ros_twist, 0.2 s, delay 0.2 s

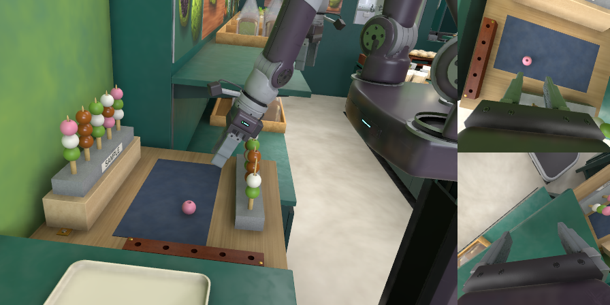R 219 -405 259, 1 0 -100, 43 90 0, 94. L 441 36 114, 43 5 -90, 10 -99 0, 43. Base. Camera 393 740 450, 3 -91 -42, -99 -8 9

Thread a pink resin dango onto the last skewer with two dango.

right_twist: {linear: {x: 0.000, y: 0.000, z: 0.000}, angular: {x: 0.00, y: 0.00, z: 0.00}}
right_gripper: {position: 0.094}
left_twist: {linear: {x: 0.088, y: 0.048, z: -0.149}, angular: {x: -0.01, y: 0.00, z: 0.12}}
left_gripper: {position: 0.043}
cmd_vel: {linear: {x: 0.000, y: 0.000}, angular: {z: 0.00}}
